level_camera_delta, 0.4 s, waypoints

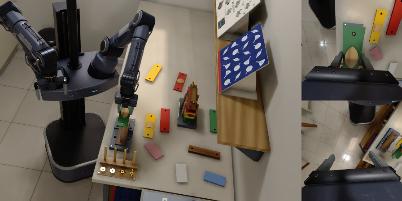R -311 1153 1078, 0 100 0, 91 0 41, 110. L 35 1334 1169, 0 100 0, 99 0 -12, 55. Base. Camera 1535, 9 72 68, 99 -13 0

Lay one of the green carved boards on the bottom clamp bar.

R500500500500500500500 L499601500499499490485 B500500500
